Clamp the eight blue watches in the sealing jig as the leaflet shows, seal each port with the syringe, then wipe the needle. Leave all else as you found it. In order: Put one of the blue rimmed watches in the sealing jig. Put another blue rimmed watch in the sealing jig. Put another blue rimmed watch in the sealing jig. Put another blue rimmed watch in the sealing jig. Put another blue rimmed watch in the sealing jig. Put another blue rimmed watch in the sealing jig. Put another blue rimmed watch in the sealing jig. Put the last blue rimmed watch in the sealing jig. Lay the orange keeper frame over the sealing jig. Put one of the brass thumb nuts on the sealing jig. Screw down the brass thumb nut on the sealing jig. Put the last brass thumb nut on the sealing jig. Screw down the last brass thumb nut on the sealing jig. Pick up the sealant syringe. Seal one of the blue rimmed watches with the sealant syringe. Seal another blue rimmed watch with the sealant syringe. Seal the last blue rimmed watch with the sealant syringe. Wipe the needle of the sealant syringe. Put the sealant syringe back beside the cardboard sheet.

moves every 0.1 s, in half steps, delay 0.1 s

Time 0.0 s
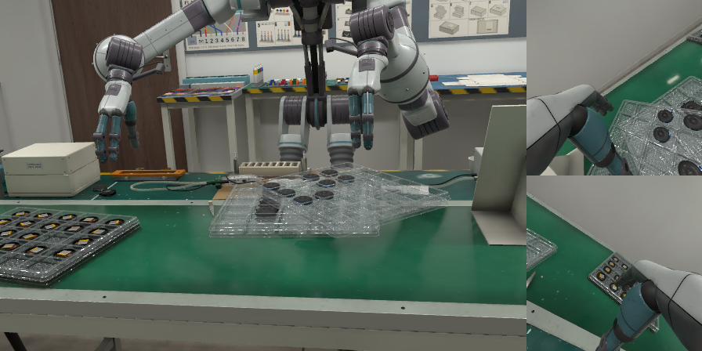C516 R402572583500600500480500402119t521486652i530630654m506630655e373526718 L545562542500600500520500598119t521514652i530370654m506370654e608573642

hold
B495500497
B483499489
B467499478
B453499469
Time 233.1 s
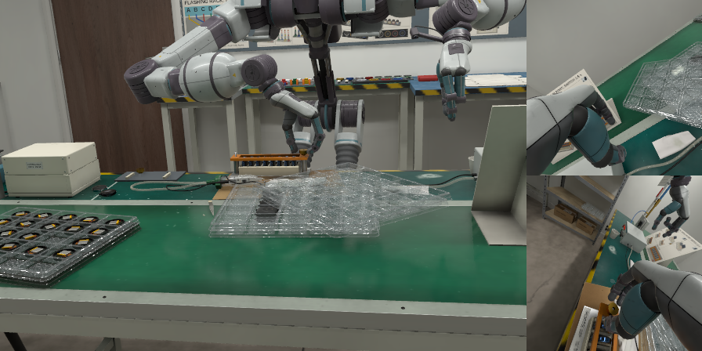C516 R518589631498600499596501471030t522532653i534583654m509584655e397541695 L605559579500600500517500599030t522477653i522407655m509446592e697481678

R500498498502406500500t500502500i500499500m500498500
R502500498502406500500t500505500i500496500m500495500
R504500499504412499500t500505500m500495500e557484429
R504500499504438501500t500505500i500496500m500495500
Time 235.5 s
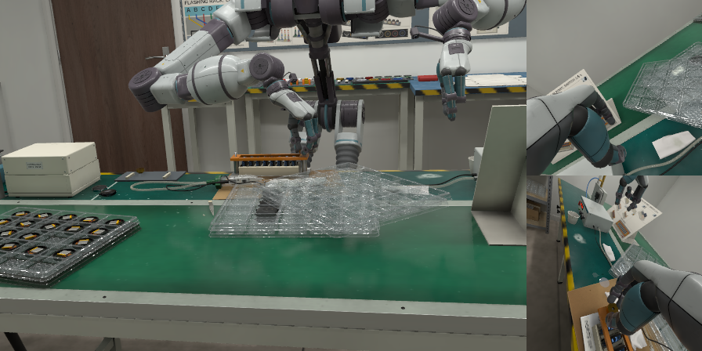C516 R518589631500600501558501418016t522539653i534577655m509575655e398549701 L605559579500600500517500599030t522477653i522407655m509446592e697481678

R500498498498548502500t500502500i500499500m500499500
R500500498498526502500t500500499i500501500m500501500
R498500500498502502500t500500499
R498500502500480502500i500501500m500502500
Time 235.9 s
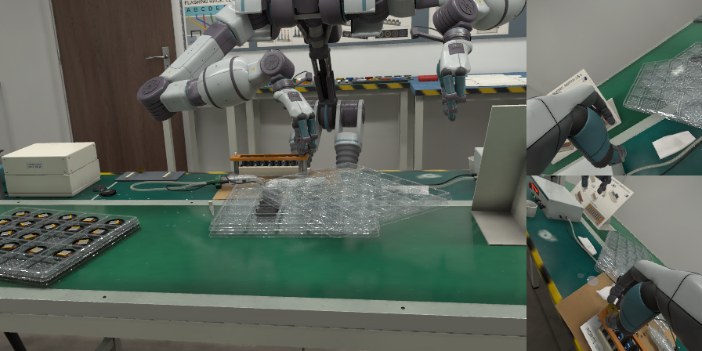C516 R518589631500600500532500405019t522537653i534578655m509575654e405557701 L605559579500600500517500599030t522477653i522407655m509446592e697481678

R500500500500450502500t500499500i500501500m500502500
R500502500500426500500t500498500i500503500m500504500e454436495
R500500500500414500500t500494500i500506500m500507500
R498500500502414498500i500505500
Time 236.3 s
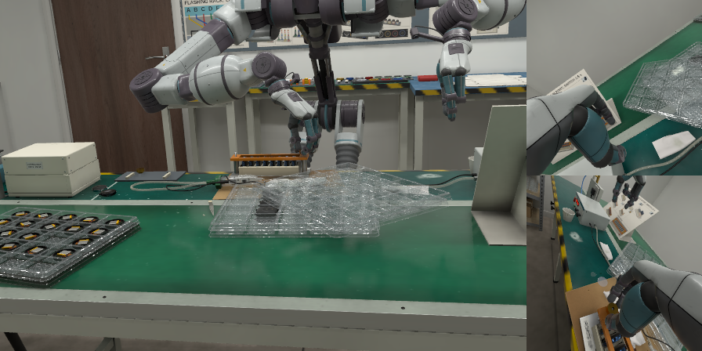C516 R518590631498600500565501424023t522536653i534580655m509579654e399550700 L605560579500600500517500599030t522477653i522407655m509446592e697481678

R500500500502414498500t500497500i500502500
R500500498502416498500
R502498498502414498500
R500500498504412499500
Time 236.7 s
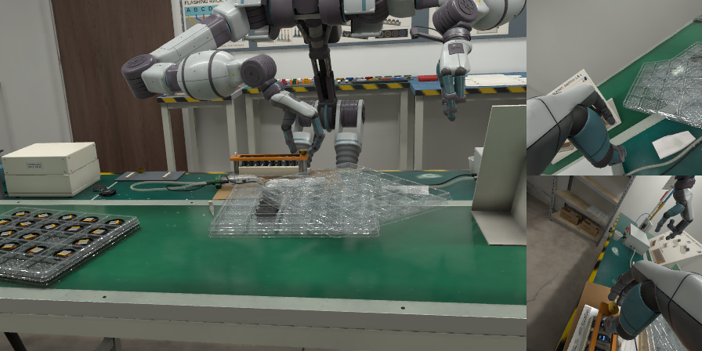C516 R518589631498600499597501475031t522532653i534584655m509584655e395537694 L605559579500600500517500599030t522477653i522407655m509446592e697481678

R502500498504410499500m500499500
R502500498502408500500t500504500i500496500m500496500
R502500500502410500500t500505500i500495500m500495500
R502498500502430500500i500495500m500495500
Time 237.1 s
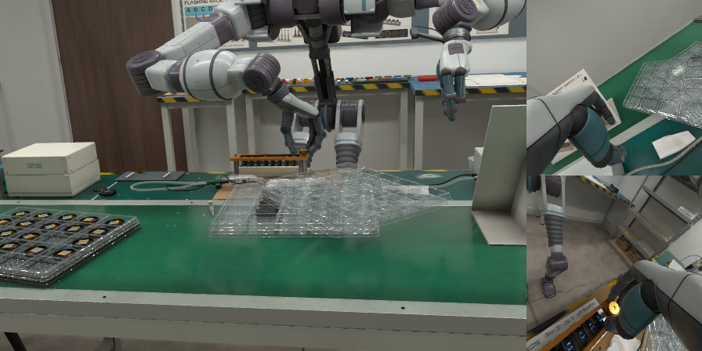C516 R518590631500600498592501538027t522534653i534581655m509581655e402534683 L605560579500600500517500599030t522477653i522407655m509446592e697481678

R502498500502462502500t500504500i500495500m500499500
R500500500502486502500i500496500m500501500
Rt500503501i500499500
Rt499500500i499498499m500498499
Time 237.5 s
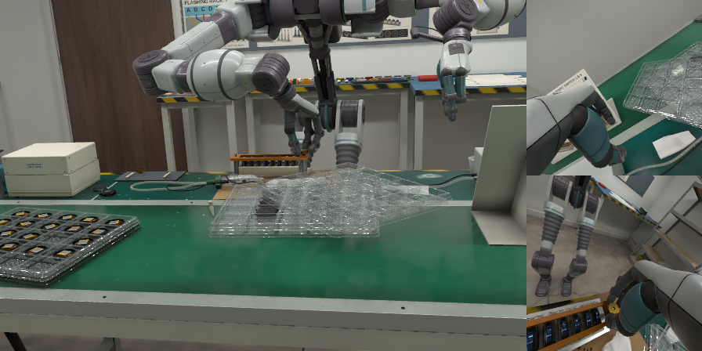C516 R518589631500600499580500560020t522538653i534577655m509580655e409534676 L605559579500600500517500599030t522477653i522407655m509446592e697481678

R500500500t500502499i499497499m500496499
Rt500501499
R500500500500516500500t500502499i500496499m500496499e488494509
R498500500500542500500
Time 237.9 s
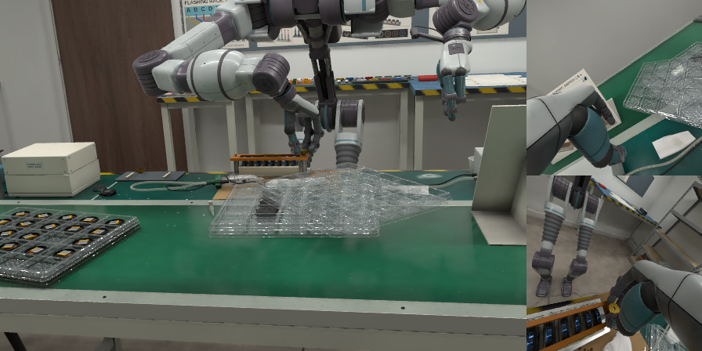C516 R518589631500600500580500559018t522538653i534576655m509578654e409534676 L605560579500600500517500599030t522477653i522407655m509446592e697481678

R498500500500562500500t500504499
R498500500500572500500
R500498500500576498500i499497499m499496499e455502556
R500498500500578498500t501504499
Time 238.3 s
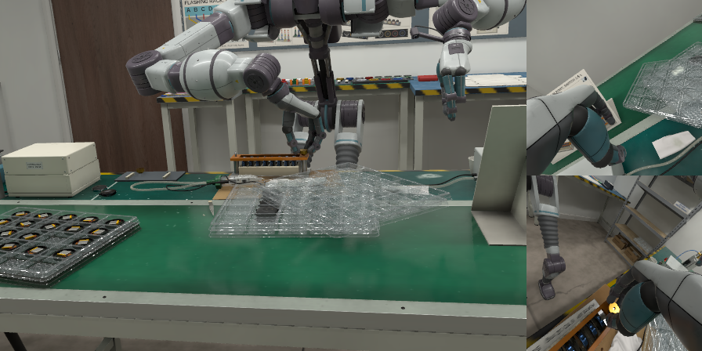C516 R518590631498600500598501519017t521539653i534576654m510578654e402534683 L605559579500600500517500599030t522477653i522407655m509446592e697481678

R498498500498578498500
R498500500498578498500i499496499
R500498500498578498500
R500500498498578498500
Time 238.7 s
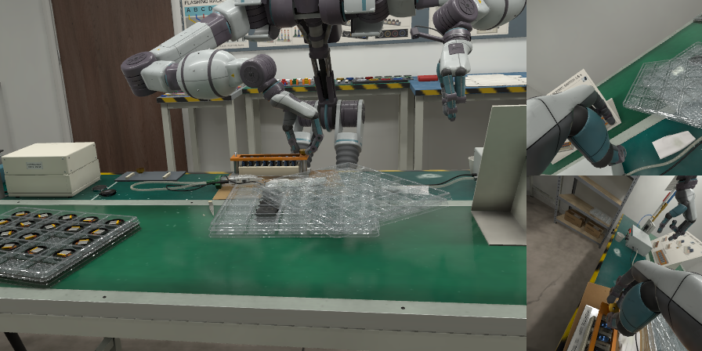C516 R518589631499600501593502464016t522540652i534576655m509577654e395535693 L605559579500600500517500599030t522477653i522407655m509446592e697481678

R500500498498578498500
R498500498498578500500
R498498498498574500500
R500498498498570500500e535552501
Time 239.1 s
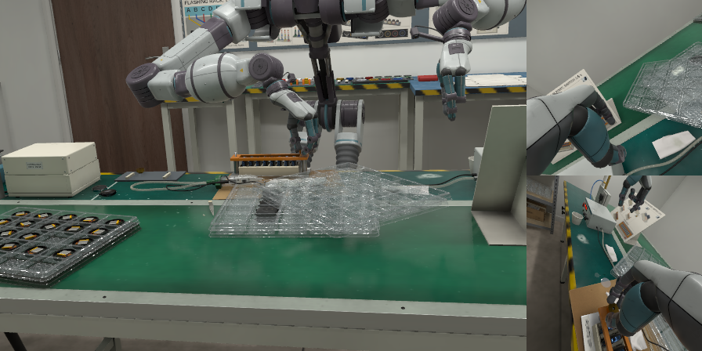C516 R518589631500600502560501420016t522540652i534576655m509576654e397545699 L605559579500600500517500599030t522477653i522407655m509446592e697481678

R500500498498554500500t500502500i499498500m500499500
R500500498498532502500t499500500i500501500m500501500
R500500500498508502500
R500500500498486502500t500500499m500502500
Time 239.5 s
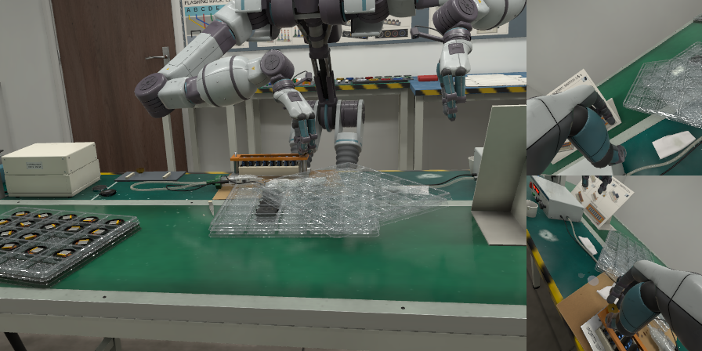C516 R518589631500600501532501405018t522538653i534577655m509576654e403554699 L605559579500600500517500599030t522477653i522407655m509446592e697481678

R500500500498458502500t500500499i500501499m500502500
R500500500500432500500t500499500i500502500m500503500
R500500500502416500500t500495500i500506500m500506500e455426491
R498500500502412498500t499493500i500506500
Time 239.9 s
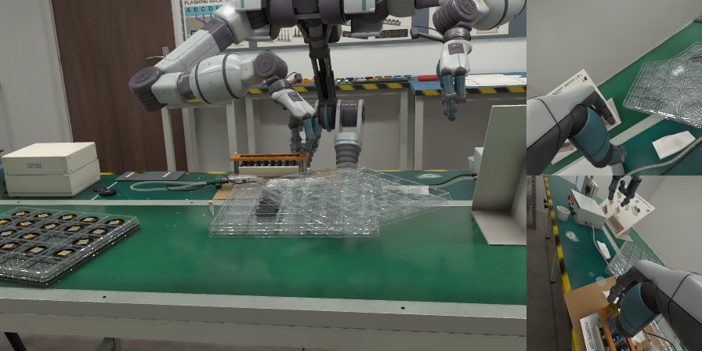C516 R518589631499600500561501421021t522537653i534579654m509579654e399548699 L605559579500600500517500599030t522477653i522407655m509446592e697481678

R500500498502414498500t499495500
R500500498502416498500t499499500
R502498498502418498500
R502498500502416498500
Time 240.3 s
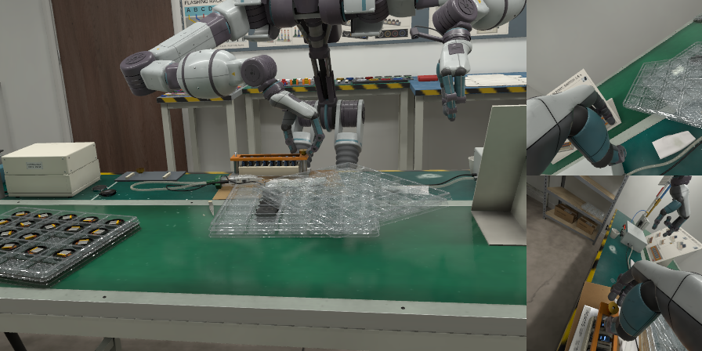C516 R518590631498600499597502477031t521532653i534584654m509583654e395533692 L605559579500600500517500599030t522477653i522407655m509446592e697481678

R502498500504412497500
R502500498504408499500i499498500m500498500
R502500498502408500500t500504500i499496500m500496500
R504498499502418500500t500508500e554490436
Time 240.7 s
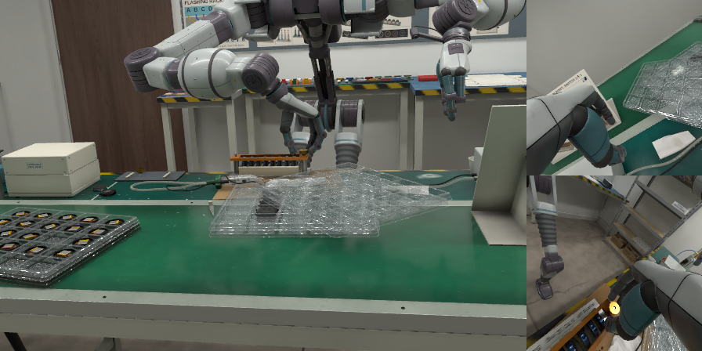C516 R517590631499600499595501532030t521532653i534583654m509582654e401531683 L605559579500600500517500599030t522477653i522407655m509446592e697481678

R504498499502448500500t500503500i500496500m500496500
R502498500502478502500t500502500i500496500m500501500
Rt500502500i500496500
Rt500502501i500496500
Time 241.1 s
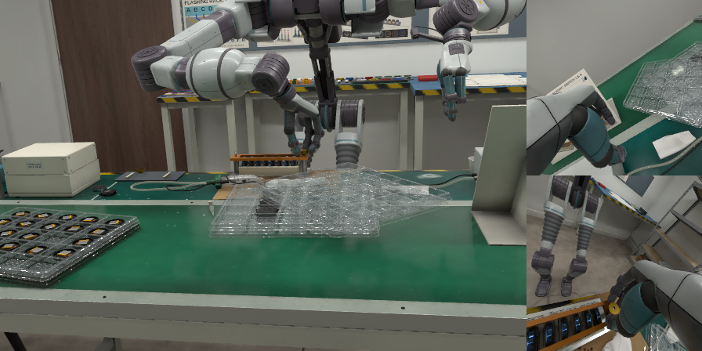C516 R518589631500600499580501560021t521537653i533578655m509580654e408530675 L606560579500600500517500599030t522477653i522407655m509446592e697481678

Rt500503501i500501500
Rt500499500i500499500m500499500
Rt500501499i500498499
hold
R500500500500518500500t500503499i500496499m500498499
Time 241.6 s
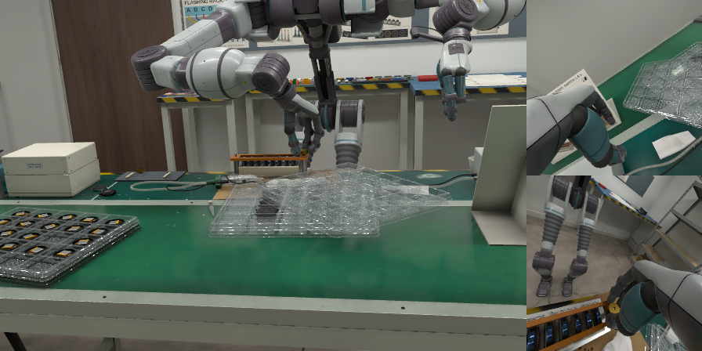C516 R518589631500600500580501560020t521538653i534578655m509581654e408530674 L605559579500600500517500599030t522477653i522407655m509446592e697481678

R500500500500544500500
R500500502500564498500m500498500
R500500502500572498500t501502500e452500553
R500500500500576498500t501502500
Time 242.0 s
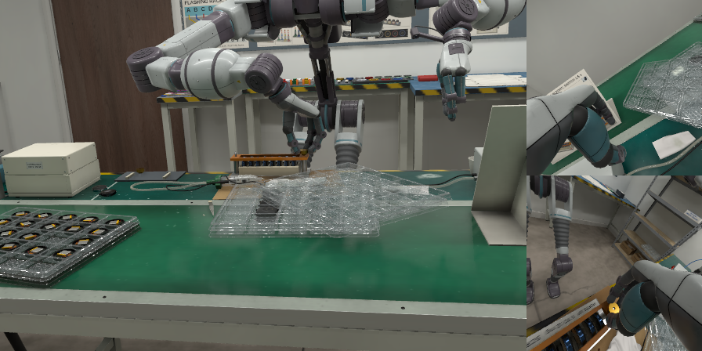C516 R518590631499600500595501531017t521539653i534576654m509579654e404531680 L605559579500600500517500599030t522477653i522407655m509446592e697481678

R500498500498578498500t501503500
R500500500498578498500t501503499m500499499
R500500500498576498500t501504499
R500500500500576498500i499497499m500499499
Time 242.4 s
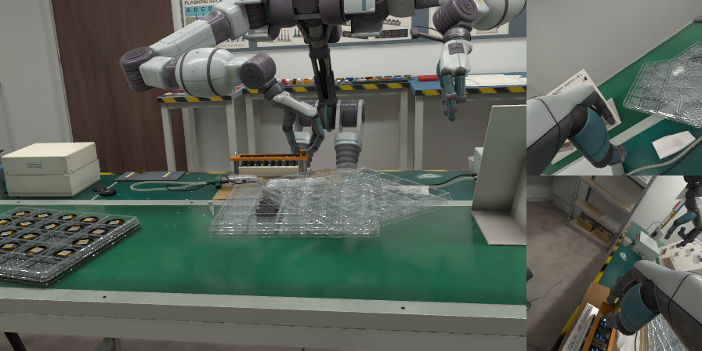C516 R518590631499600501597501476017t522540653i534576654m509578654e395531690 L605559579500600500517500599030t522477653i522407655m509446592e697481678

R500500500500576498500
R502500498498578500500m500499500
R502500498498578500500t500503499
R500498498498574500500e528556508
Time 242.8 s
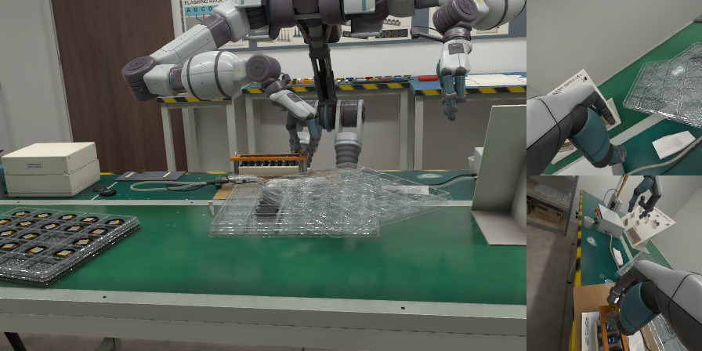C516 R518589631500600501565501424017t522539653i534576654m509578653e396543698 L605559579500600500517500599030t522477653i522407655m509446592e697481678

R500500498498568500500i499498500
R499500496498552502500t500502500i500499500
R500500498498532502500t500501500i500500499
R500500498498506502500t501500500i500501500m500501500
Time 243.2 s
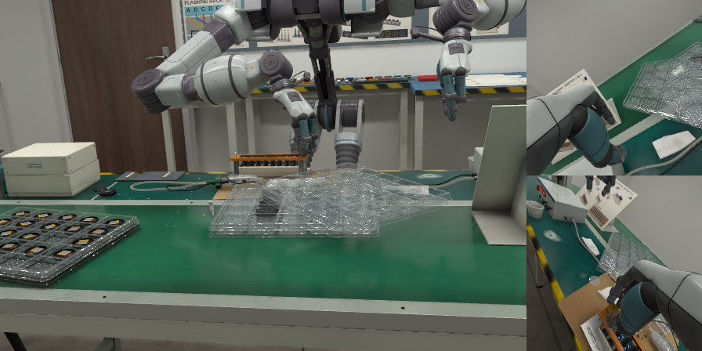C516 R518589631501600501533501406018t522538653i534576655m509577654e401550698 L606559579500600500517500599030t522477653i522407655m509446592e697481678

R498502500498484502500t500500499i500501500m500502500
R498502500500456502500t500499500i500501500e470458502
R500502500500428500500t499499500i500502500m500503500
R500500498500416500500t500496500i500504500m500504500
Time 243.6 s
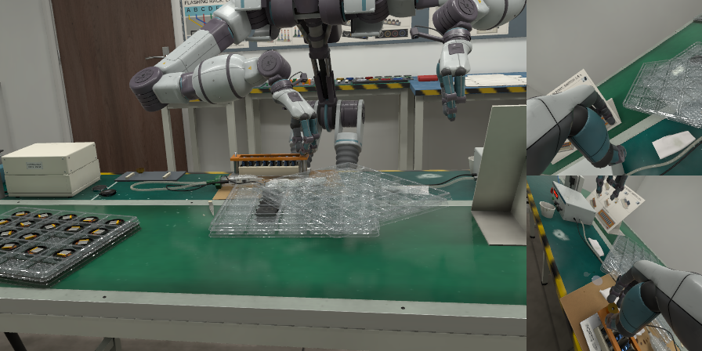C516 R518589631499600500550501413021t522537653i534578654m509579654e400548698 L605559579500600500517500599030t522477653i522407655m509446592e697481678

R498500500502416498500t500497500m500503500
R500498500502418498500i500504500
R500498498502418498500t500498500m500501501
R502498498502420498500
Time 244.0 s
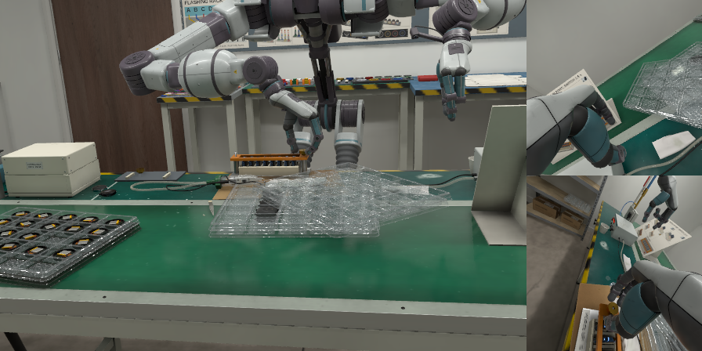C516 R518589631498600499590501456028t522534653i534582654m509582654e394535695 L605559579500600500517500599030t522477653i522407655m509446592e697481678

R500500498504420497500t499499500
R500500498504416499500
R502500498502412500500t500501500i499499500m500498500
R504500499502410500500t500505500i499495500m500495500e554492434
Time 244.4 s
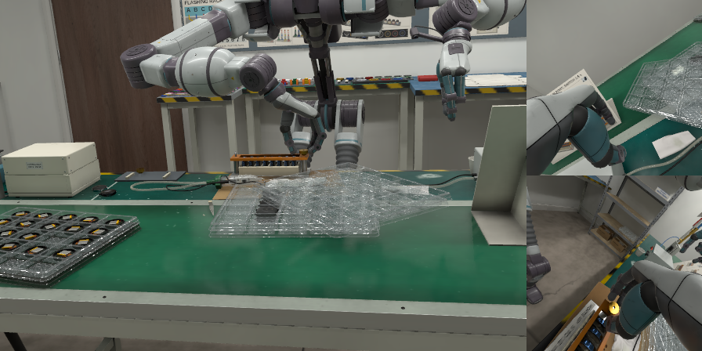C516 R517589631499600499599501514030t521533653i534583654m509583654e397529686 L605559579500600500517500599030t522477653i522407655m509446592e697481678

R502500500502414500500
R502498500502442502500i500495500m500495500
R502498500502472502500t500503500i500496500m501500500
Rt500503500i501500500
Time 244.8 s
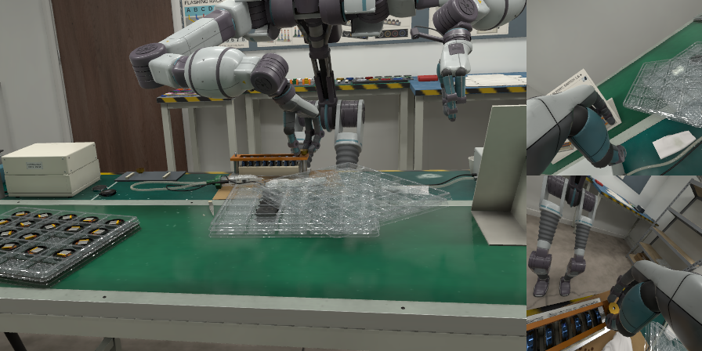C516 R518590631500600499581501559020t522537653i534578655m509578655e407528675 L606560579500600500517500599030t522477653i522407655m509446592e697481678

Rt500499500i500499500m500499500
Rt500503499i500498499m500496499
Rt500504499i499497499
R500500500500504500500t500501500i500499500m500497499
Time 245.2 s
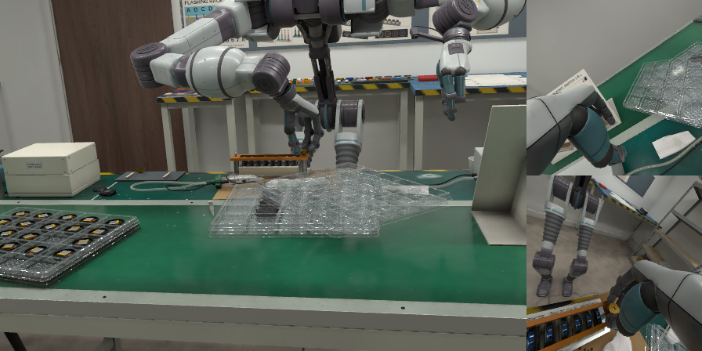C516 R518589631500600500580501560019t522539653i534577654m509579655e408528674 L605559579500600500517500599030t522477653i522407655m509446592e697481678

R500500500500526500500
R500500500500552500500i500499500e463498536
R498500500500568498500t500503499i499497499m500497499
R498500500500574498500t500504499m500497499
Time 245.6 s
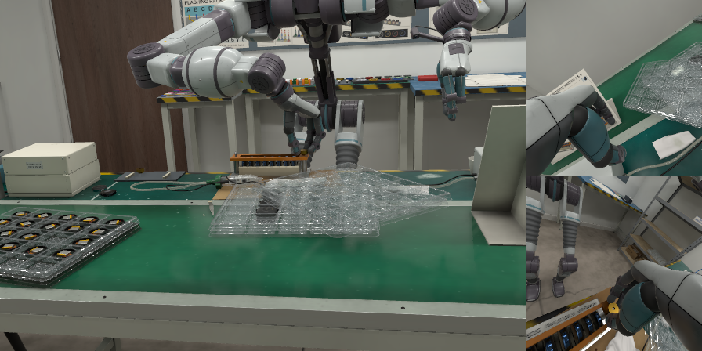C516 R518589631499600500592501539018t521538653i534577655m509577655e405528677 L605559579500600500517500599030t522477653i522407655m509446592e697481678

R498500500500576498500m500496499
R500498500500578498500t501504499e459496547
R500500500498578498500i500497499
R500500500498578498500
